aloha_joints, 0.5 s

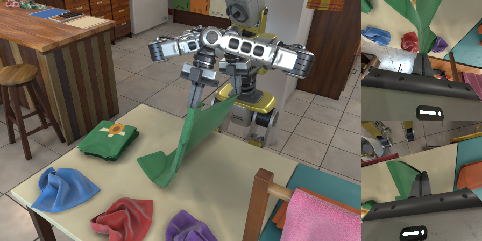R joints 96 5 -70 111 -81 96 -73, 276 78 1088, 0 20 -98, -1 98 20, 4. L joints 110 16 -85 72 -97 91 -124, 574 57 1162, 44 0 -90, -1 100 0, 3. Torso joints 412. Base. Camera 1278 468 1659, -70 -45 -56, -55 84 1
[1.920, 0.275, -1.485, 1.253, -1.686, 1.594, -2.159, 0.03, 1.671, 0.085, -1.217, 1.931, -1.405, 1.676, -1.268, 0.03, 0.412, 0.000, 0.000, 0.000]

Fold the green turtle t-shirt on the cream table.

[2.007, 0.399, -1.448, 1.298, -1.679, 1.636, -2.243, 0.05, 1.735, 0.004, -1.118, 1.808, -1.389, 1.636, -1.277, 0.05, 0.412, 0.000, 0.000, 0.000]
